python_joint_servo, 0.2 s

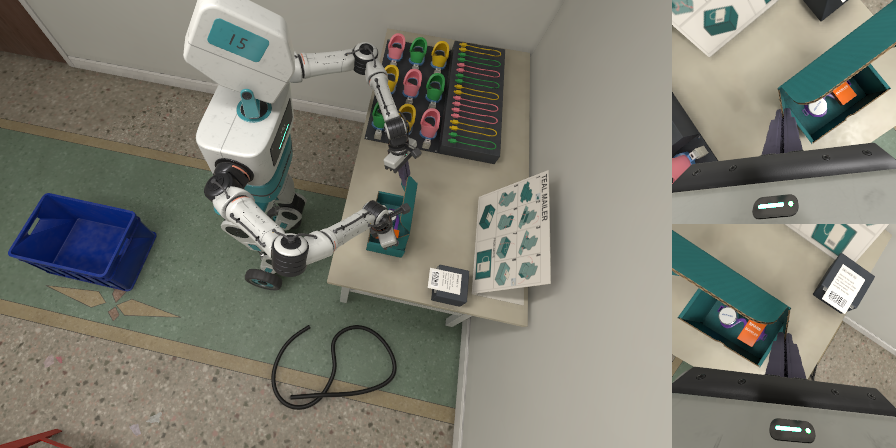R joints 111 35 -124 98 90 -50 37, 568 -157 946, 35 13 -93, 43 -90 3, 2. L joints 89 30 -93 93 74 -71 37, 571 89 945, 34 -14 -93, -46 -89 -4, 2. Torso joints 384. Base. Camera 461 -688 2159, -8 41 -91, 97 24 2
right.servo_j([1.944, 0.615, -2.157, 1.705, 1.571, -0.878, 0.641])
right.gripper.move(0.002)
left.servo_j([1.555, 0.532, -1.620, 1.621, 1.299, -1.231, 0.652])
left.gripper.move(0.002)
torso.move(0.384)
base.move(0.000, 0.000, 0.000)

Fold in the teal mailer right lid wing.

right.servo_j([1.949, 0.559, -2.163, 1.755, 1.451, -0.924, 1.044])
right.gripper.move(0.000)
left.servo_j([1.554, 0.479, -1.635, 1.668, 1.190, -1.293, 1.022])
left.gripper.move(0.000)
